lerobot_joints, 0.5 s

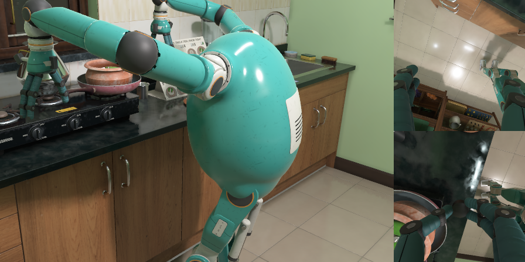R joints 93 80 -58 105 107 -104 -125, 426 -291 287, -1 0 -100, -100 8 1, 18, tips 0 -19 145, 12 16 146, -12 18 146. L joints 30 111 -7 96 -68 100 -78, 353 509 298, 0 0 -100, 0 -100 0, 126, tips 0 75 145, 12 -74 147, -12 -74 147. Torso joints 475. Base. Camera -427 1383 661, 35 -87 -36, -92 -38 3
{"right_j1.pos": 93.4, "right_j2.pos": 79.8, "right_j3.pos": -57.9, "right_j4.pos": 105.1, "right_j5.pos": 106.6, "right_j6.pos": -104.1, "right_j7.pos": -125.3, "right_grip.pos": 15, "right_thumb_x.pos": 0.0, "right_thumb_y.pos": -18.6, "right_thumb_z.pos": 144.9, "right_index_x.pos": 11.5, "right_index_y.pos": 16.3, "right_index_z.pos": 146.3, "right_middle_x.pos": -11.5, "right_middle_y.pos": 17.6, "right_middle_z.pos": 146.2, "left_j1.pos": 30.4, "left_j2.pos": 110.9, "left_j3.pos": -7.4, "left_j4.pos": 95.7, "left_j5.pos": -68.1, "left_j6.pos": 99.7, "left_j7.pos": -78.4, "left_grip.pos": 100, "left_thumb_x.pos": 0.0, "left_thumb_y.pos": 75.1, "left_thumb_z.pos": 145.5, "left_index_x.pos": 11.5, "left_index_y.pos": -74.1, "left_index_z.pos": 146.5, "left_middle_x.pos": -11.5, "left_middle_y.pos": -74.1, "left_middle_z.pos": 146.5, "t1.pos": 475.5, "forward.pos": 0.0, "left.pos": 0.0, "turn_left.pos": 0.0}

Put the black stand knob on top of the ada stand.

{"right_j1.pos": 95.0, "right_j2.pos": 72.6, "right_j3.pos": -58.8, "right_j4.pos": 97.5, "right_j5.pos": 103.5, "right_j6.pos": -105.5, "right_j7.pos": -129.5, "right_grip.pos": 3, "right_thumb_x.pos": 0.0, "right_thumb_y.pos": -3.4, "right_thumb_z.pos": 138.5, "right_index_x.pos": 11.5, "right_index_y.pos": 4.3, "right_index_z.pos": 142.4, "right_middle_x.pos": -11.5, "right_middle_y.pos": 5.6, "right_middle_z.pos": 142.2, "left_j1.pos": 30.6, "left_j2.pos": 110.4, "left_j3.pos": -7.3, "left_j4.pos": 95.6, "left_j5.pos": -68.5, "left_j6.pos": 100.1, "left_j7.pos": -78.2, "left_grip.pos": 100, "left_thumb_x.pos": 0.0, "left_thumb_y.pos": 75.1, "left_thumb_z.pos": 145.5, "left_index_x.pos": 11.5, "left_index_y.pos": -74.1, "left_index_z.pos": 146.5, "left_middle_x.pos": -11.5, "left_middle_y.pos": -74.1, "left_middle_z.pos": 146.5, "t1.pos": 475.4, "forward.pos": -0.2, "left.pos": 0.2, "turn_left.pos": 0.0}
